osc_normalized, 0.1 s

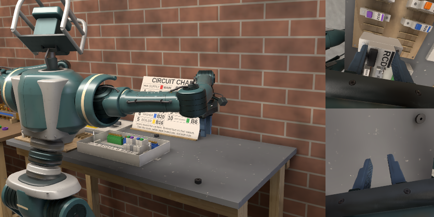R 382 -426 145, 0 0 -100, -100 0 0, 30. L 325 299 165, 0 0 -100, 100 -1 0, 44. Base. Camera -846 -1101 569, 79 57 -23, 57 -82 -3

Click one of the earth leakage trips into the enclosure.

[0.000, 0.000, 0.000, 0.000, 0.000, 0.000, 0.46, 0.023, -0.173, 0.000, 0.000, 0.000, 0.000, 0.36, 0.000, 0.000, 0.000]
